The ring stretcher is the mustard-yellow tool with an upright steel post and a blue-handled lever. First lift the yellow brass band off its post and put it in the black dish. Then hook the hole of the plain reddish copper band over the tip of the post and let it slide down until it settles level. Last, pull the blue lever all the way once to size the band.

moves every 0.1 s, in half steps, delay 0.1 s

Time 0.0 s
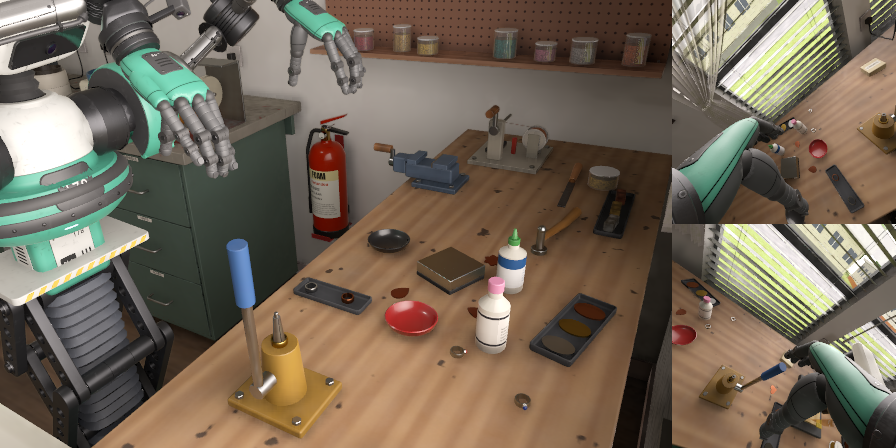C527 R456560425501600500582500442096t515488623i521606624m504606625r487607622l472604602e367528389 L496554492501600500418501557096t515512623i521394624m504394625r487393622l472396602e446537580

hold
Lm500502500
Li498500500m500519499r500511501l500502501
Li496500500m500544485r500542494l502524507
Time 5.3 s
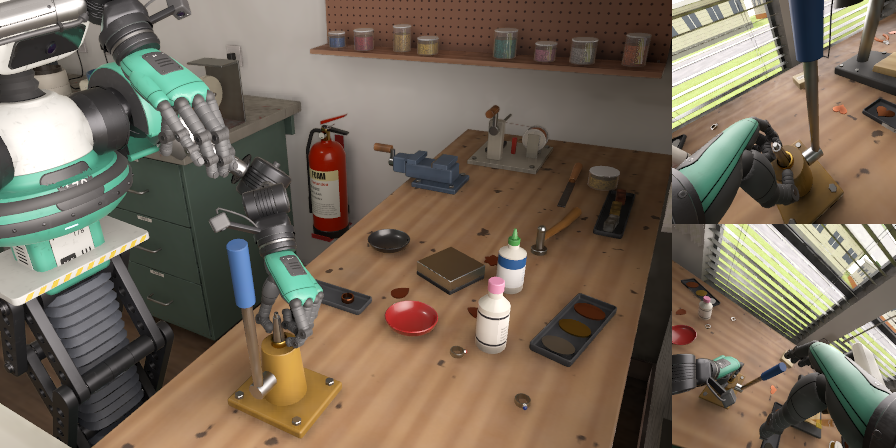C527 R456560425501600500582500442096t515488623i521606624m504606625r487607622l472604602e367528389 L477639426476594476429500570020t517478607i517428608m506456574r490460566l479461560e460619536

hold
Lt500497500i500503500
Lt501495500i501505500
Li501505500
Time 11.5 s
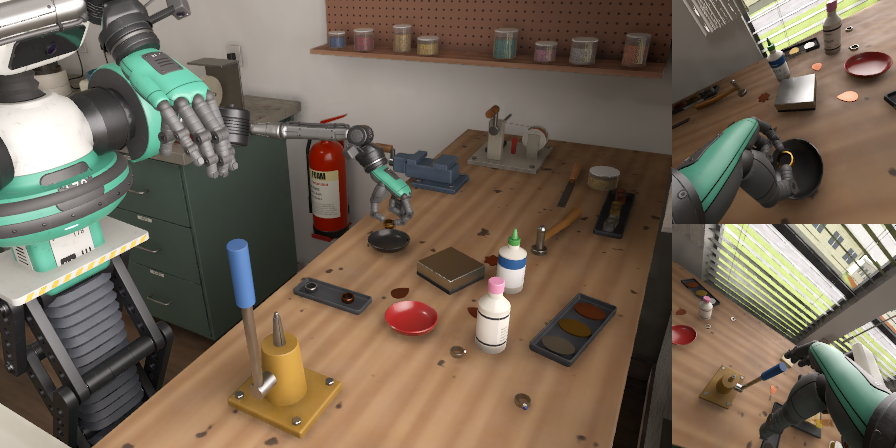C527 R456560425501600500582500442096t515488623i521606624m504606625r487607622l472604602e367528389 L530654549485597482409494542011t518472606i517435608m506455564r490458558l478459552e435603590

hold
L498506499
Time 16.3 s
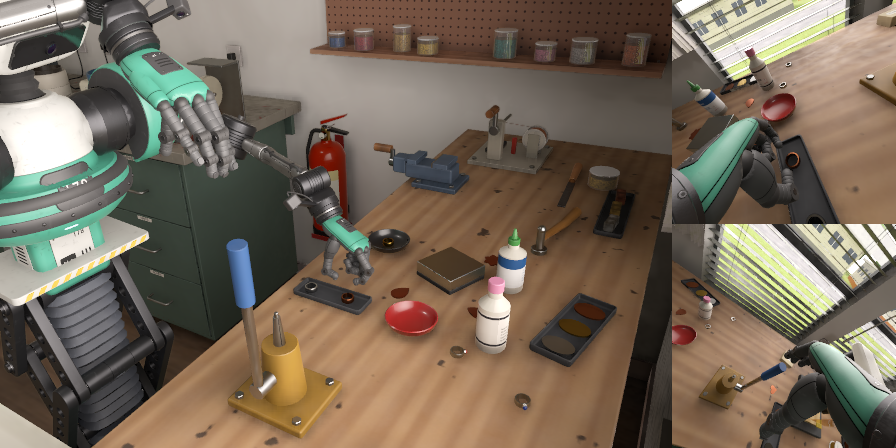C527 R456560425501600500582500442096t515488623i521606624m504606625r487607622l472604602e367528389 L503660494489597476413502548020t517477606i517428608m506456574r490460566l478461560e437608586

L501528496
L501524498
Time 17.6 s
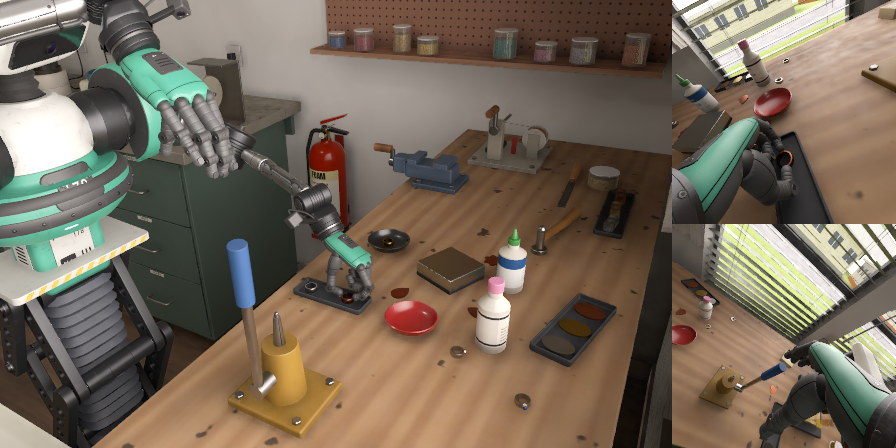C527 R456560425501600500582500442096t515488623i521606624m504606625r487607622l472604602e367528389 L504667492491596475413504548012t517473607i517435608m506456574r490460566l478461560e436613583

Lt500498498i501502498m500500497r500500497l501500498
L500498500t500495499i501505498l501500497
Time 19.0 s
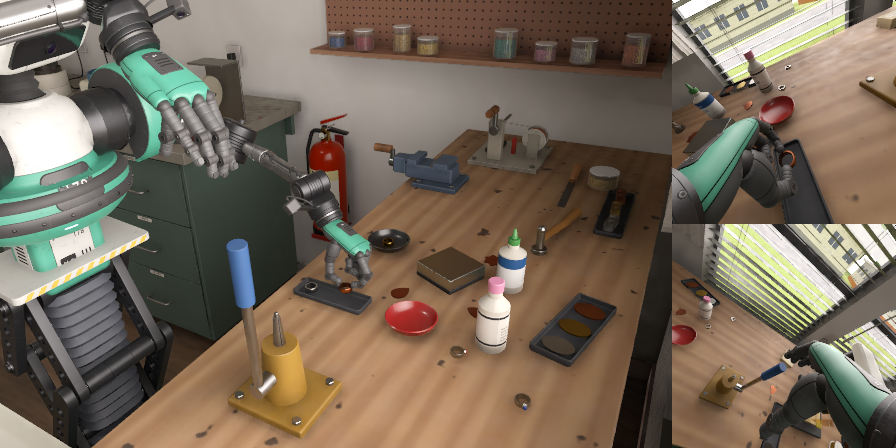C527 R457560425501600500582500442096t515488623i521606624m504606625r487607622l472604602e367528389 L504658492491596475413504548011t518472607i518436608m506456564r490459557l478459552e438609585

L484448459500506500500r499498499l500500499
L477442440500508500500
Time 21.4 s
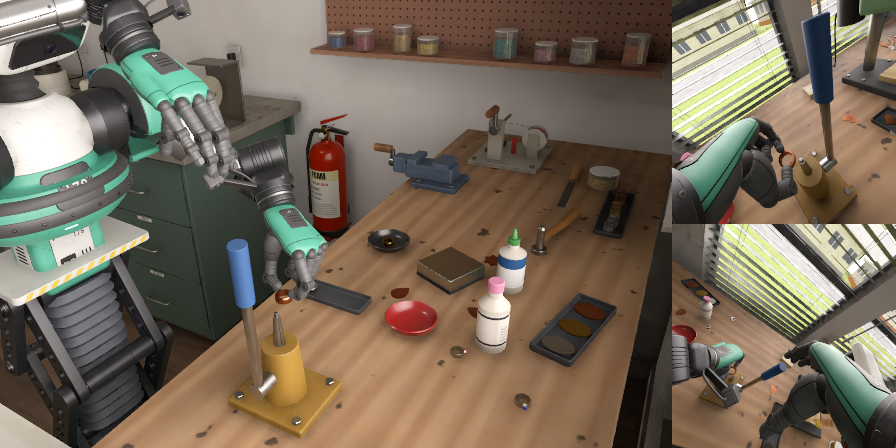C527 R457560425501600500582500442096t515488623i521606624m504606625r487607622l472604602e367528389 L480621429485596478429505570011t518472607i518436608m506455563r490457556l478458551e462617531

L487516489
L497522497
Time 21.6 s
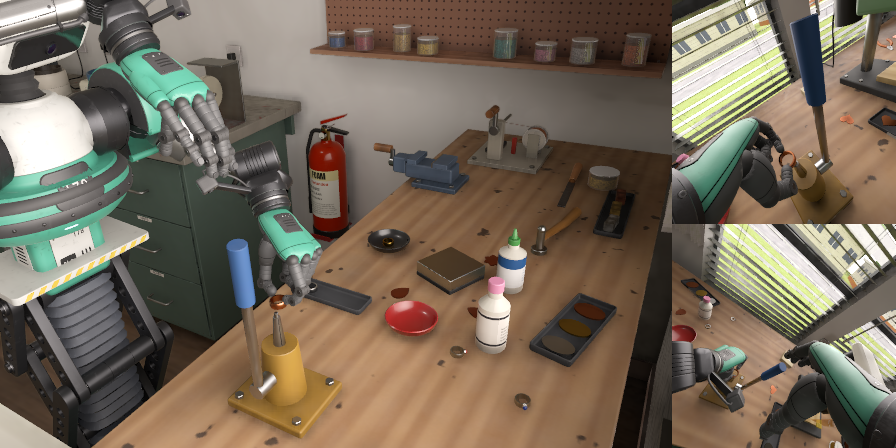C527 R456560425501600500582500442096t515488623i521606624m504606625r487607622l472604602e367528389 L478622427485596478429505570011t518472607i518436608m506455563r490457556l478458551e461618530

L500524500
L500528502
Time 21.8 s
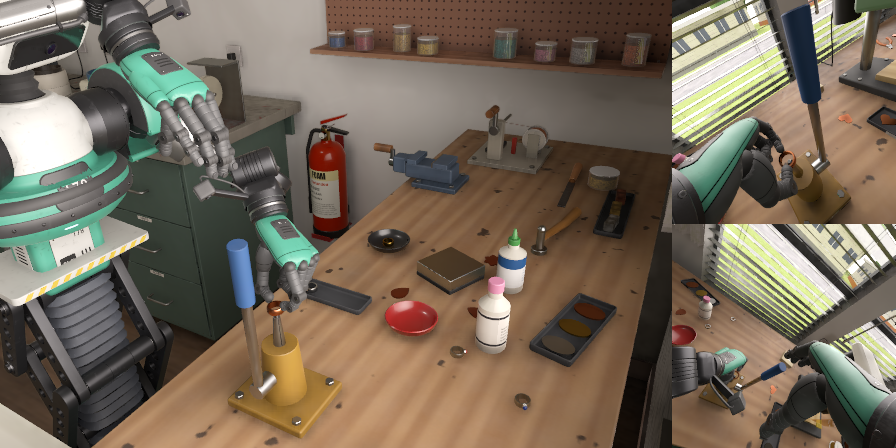C527 R456560425501600500582500442096t515488623i521606624m504606625r487607622l472604602e367528389 L478624426485596478429505570011t518472607i518436608m506455563r490457556l478458551e461619530

L500532502
L500534500
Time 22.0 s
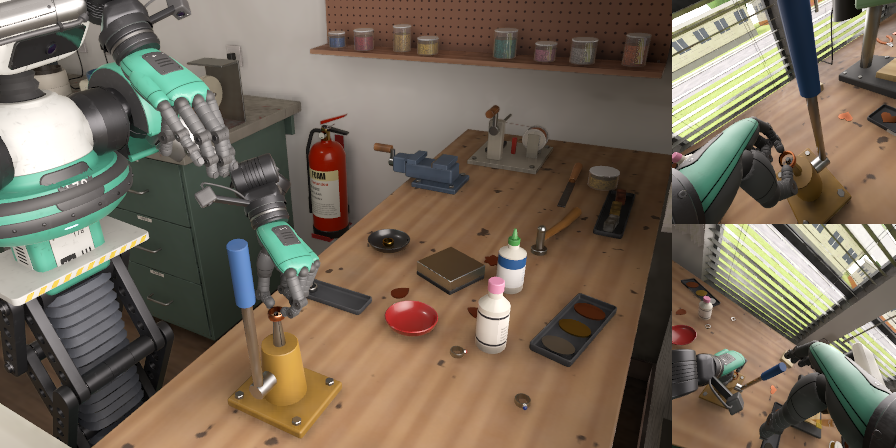C527 R457560425501600500582500442096t515488623i521606624m504606625r487607622l472604602e367528389 L478627426485596478429505570011t518472607i518436608m506455563r490457556l478458551e460620531

L500530500
L498526500t499495497i501505498
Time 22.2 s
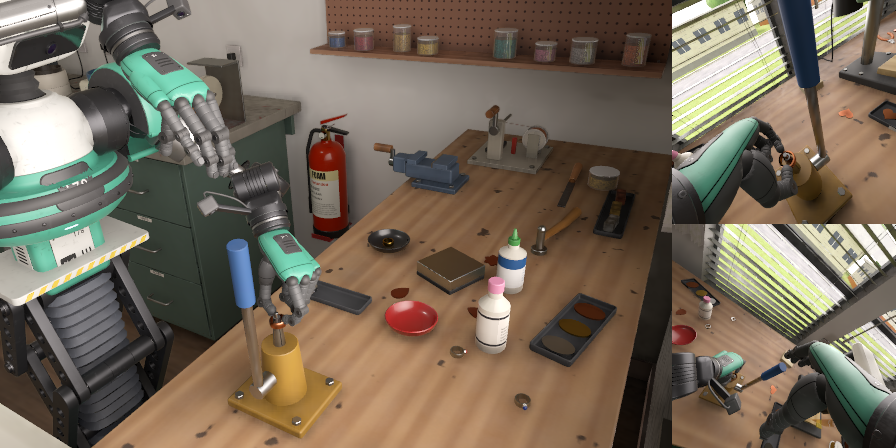C527 R457560425501600500582500442096t515488623i521606624m504606625r487607622l472604602e367528389 L478631427485596478429505570011t518472607i518436608m506455563r490457556l478458551e459621532

L500514500t500498499i501502499
L500504500t500501500i500499500
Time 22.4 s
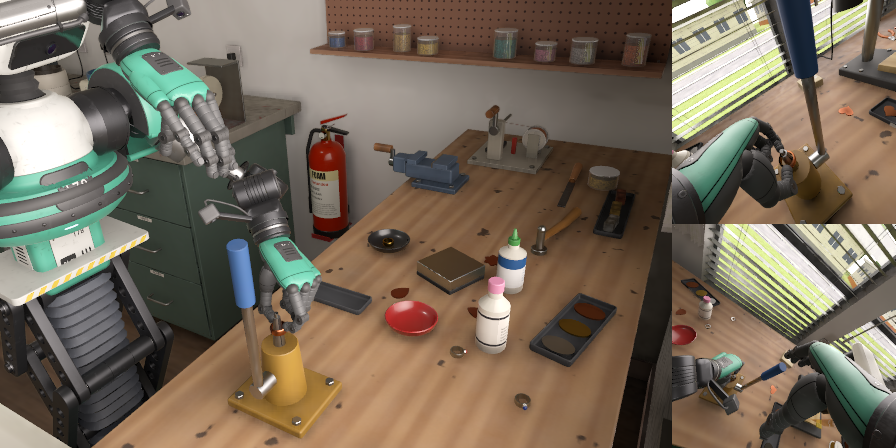C527 R456560425501600500582500442096t515488623i521606624m504606625r487607622l472604602e367528389 L478634427485596478429505570011t517472607i518436608m506455563r490457556l478458551e458622533

Lt500502500i500499500
Lt500503500i499498500
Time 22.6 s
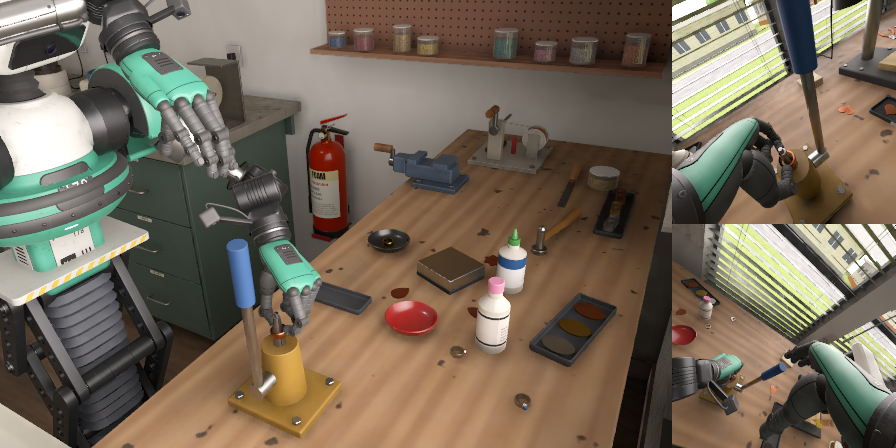C527 R456560425501600500582500442096t515488623i521606624m504606625r487607622l472604602e367528389 L478635426485596478429505570011t517472607i518436608m506455563r490457556l478458551e458622533

Lt500503500i499496500m500501504r500501502l500501501
Lt500501500m500500506r500502506l501502506
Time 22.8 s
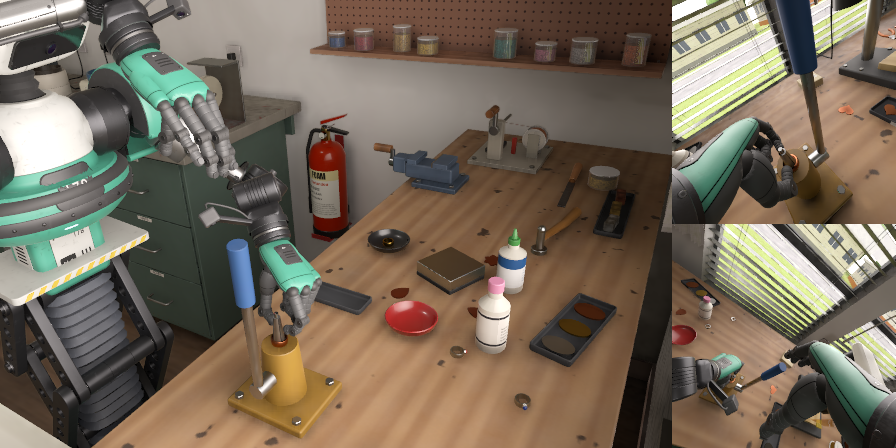C527 R456560425501600500582500442096t515488623i521606624m504606625r487607622l472604602e367528389 L478635426485596478429505570013t517474607i518435608m506455563r490457556l478458551e458622533

Lm500500506r500501504l500501504
Lt500500499m500500506r501503504l501501503
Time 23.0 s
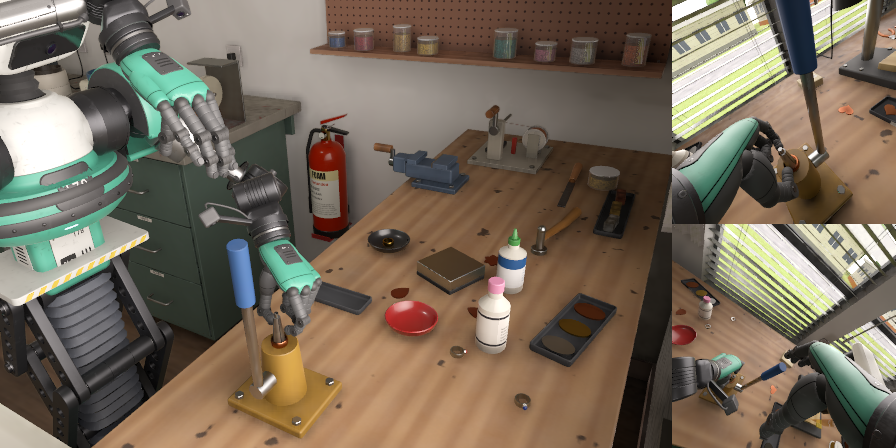C527 R456560425501600500582500442096t515488623i521606624m504606625r487607622l472604602e367528389 L478635426485596478429505570016t517475607i517432608m506456568r490458559l478460554e458622533

Lm500501505r500502504l501501503
Lm500501504
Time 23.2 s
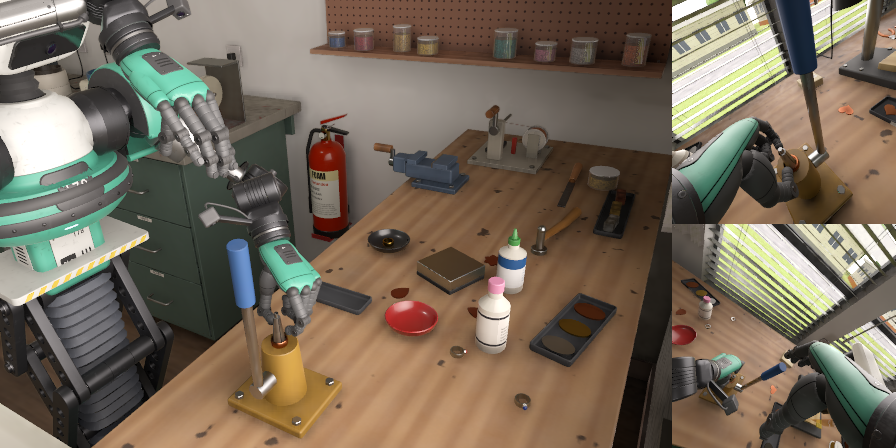C527 R456560425501600500582500442096t515488623i521606624m504606625r487607622l472604602e367528389 L478634426485596478429505570016t517475607i517432608m506456570r490459561l478460555e458622533

Lr500500502
Lr500500502l500500502
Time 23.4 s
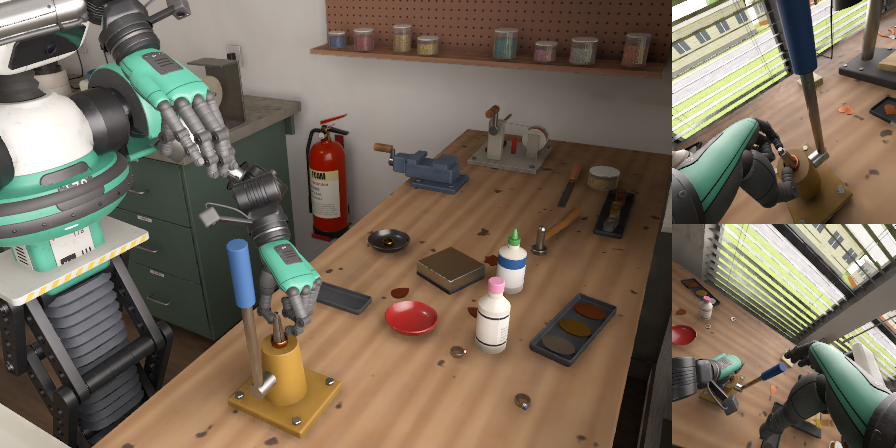C527 R456560425501600500582500442096t515488623i521606624m504606625r487607622l472604602e367528389 L478634426485596478429505570016t517475606i517432608m506457573r490461563l479461557e458622533

Rt500502501i500498501m500497500r500497500l500498501 L500498500t499502500i500497499
Rt500508501i500492501m500492500r500492500l500494503 L500490500t499507500i499492499
Rt500511501i500489501m500488500r500488500l500492504 L500478500t498507500r500499501
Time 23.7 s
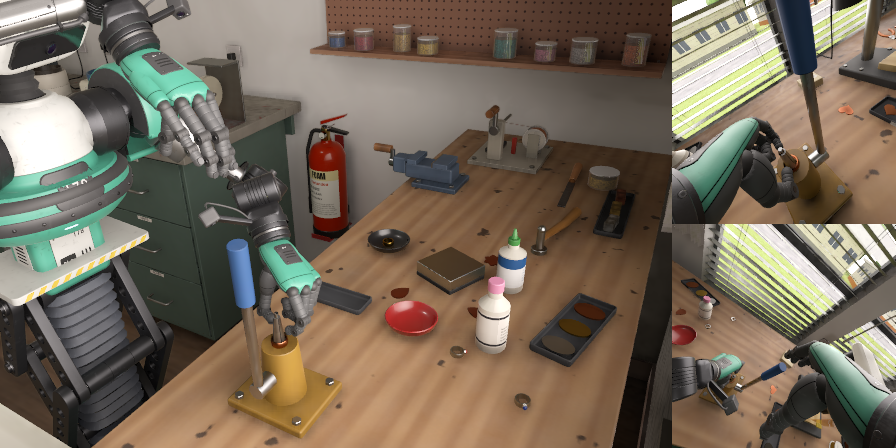C527 R456560425501600500582500442096t515489623i521604625m504605625r487605622l472603603e367528389 L478634426485596478429505570017t517476606i517430608m506457574r490461565l478461559e458622533

Rt500512500i500487500m500488500r500488500 L500460500t499505500
R500498498502500500500t500512500i500489500m500488500r500488500l501496502 L500446502
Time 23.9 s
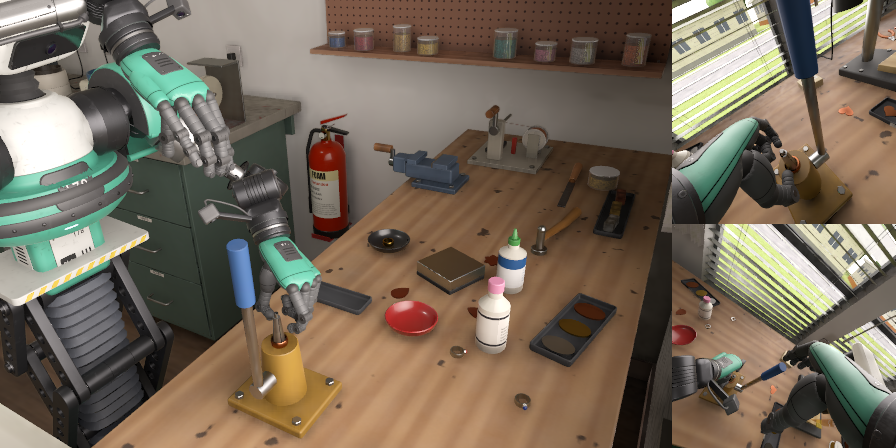C527 R456560425501600500582500442088t515495624i521598626m504599625r488599622l472599605e367528389 L478632426485596478429505570024t516480606i516425607m506457574r490460565l478461559e458621532

R502500489509498496500t500513500i500488500m500488500r500488500l501493503 L501442506t499506505i499494505
R506504476517498492500t500507500i500497500m500498500r500494500l501491503 L508446515t499510512i499489513
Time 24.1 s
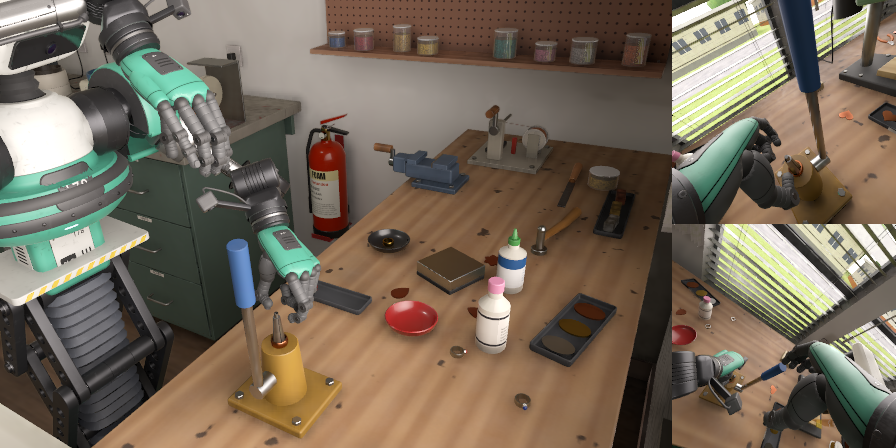C527 R457560425501600501582500443070t515504624i521589625m504590625r488590622l472596607e366529388 L478625427485596478429505570027t516482606i516424607m506457574r490460566l478461559e460619530

R510506465526498488500t501520499i500490500m500495500r500495500l500489502 L524458537t499513516i499488517
R510506458531496484500t500503500i500497500m500496500l499500500 L538472561t500514513i500489512
